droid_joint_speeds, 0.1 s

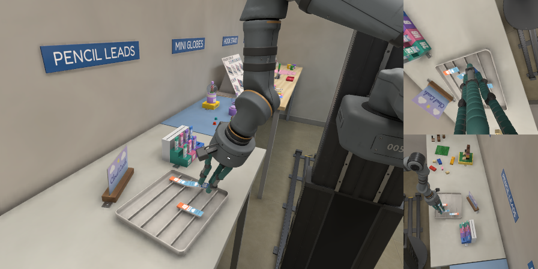R joints 5 98 57 129 14 -34 68, 120 -390 877, -13 -37 -92, -25 91 -34, 23. Torso joints 881. Base. Camera 639 -190 1293, -83 -36 -43, -43 90 5

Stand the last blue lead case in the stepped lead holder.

[0.52, -0.35, -0.14, -0.01, 0.36, 0.17, -1.72, 0.86, 0.000, 0.000, 0.000, 0.00]
